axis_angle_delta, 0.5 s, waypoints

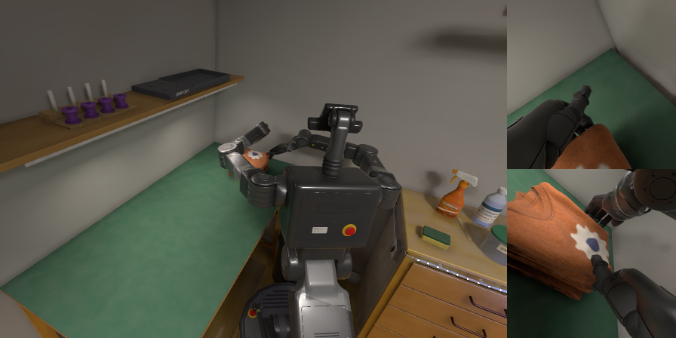R 590 48 71, 11 1 -99, 66 75 8, 0, tips 55 104 75, 20 103 125, 4 106 125, -13 107 122, -32 103 103. L 692 233 58, 10 -5 -99, -47 -88 0, 0, tips 54 -105 74, 21 -78 126, 4 -78 125, -13 -78 121, -35 -90 109. Base. Camera -639 358 776, 84 -12 -52, -9 -99 8

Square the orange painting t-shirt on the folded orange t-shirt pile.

right position: 0.2 0.6 -0.1; rotation: -0.83 0.46 0.32 0.2; index: 0.1 0.3 -0.1; middle: 0.0 0.0 0.0; ring: 0.0 0.0 0.0; little: 0.0 0.0 0.0
left position: 0.0 0.0 0.0; thumb: 0.0 0.0 0.0; index: -0.1 0.2 -0.1; middle: 0.0 0.2 0.0; ring: 0.0 0.0 0.0; little: -0.1 -0.3 -0.2
base: 0.0 0.0 0.0
